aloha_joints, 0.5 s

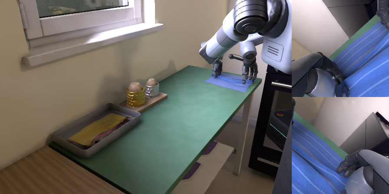R joints 75 33 -94 80 -131 81 -60, 558 -84 811, -1 -1 -100, 71 -71 0, 59, tips 17 9 124, 27 84 125, 6 85 125, -16 84 121. L joints 48 14 -38 52 56 -51 -26, 694 46 796, -1 0 -100, -64 77 1, 10, tips 21 -37 123, 25 -63 124, 6 -64 124, -16 -87 121. Torso joints 690. Base. Camera -682 654 1344, 90 -10 -43, -13 -99 -3
[0.835, 0.250, -0.668, 0.903, 0.970, -0.882, -0.446, 0.11, 0.021, -0.037, 0.123, 0.025, -0.063, 0.124, 0.006, -0.064, 0.124, -0.016, -0.087, 0.121, 1.304, 0.575, -1.640, 1.400, -2.282, 1.407, -1.051, 0.61, 0.017, 0.009, 0.124, 0.027, 0.084, 0.125, 0.006, 0.085, 0.125, -0.016, 0.084, 0.121, 0.690, 0.000, 0.000, 0.000]

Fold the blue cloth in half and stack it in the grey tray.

[0.840, 0.242, -0.670, 0.880, 0.977, -0.874, -0.457, 0.14, 0.021, -0.036, 0.123, 0.025, -0.066, 0.124, 0.006, -0.065, 0.124, -0.016, -0.086, 0.121, 1.302, 0.570, -1.640, 1.389, -2.282, 1.403, -1.056, 0.61, 0.017, 0.009, 0.124, 0.027, 0.083, 0.125, 0.006, 0.085, 0.125, -0.016, 0.084, 0.121, 0.690, 0.000, 0.000, 0.000]
